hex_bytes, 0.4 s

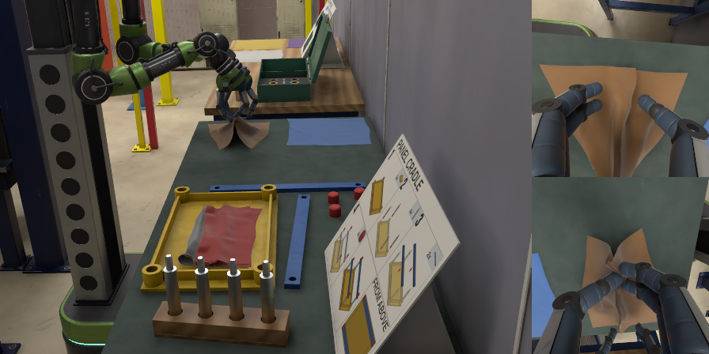R -124 576 1786, 0 100 0, -100 0 5, 0, tips 0 -6 142, 12 7 144, -12 7 144. L -112 622 1964, -1 100 0, 100 1 -5, 44, tips 0 31 146, 12 -30 147, -12 -30 146. Base. Camera 668, -2 40 92, 100 4 0

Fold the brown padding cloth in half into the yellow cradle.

800800800800800800FFF8008008008008008008008008007DA80E8DC8197EB7ECA75800800800800800800800800800800800800
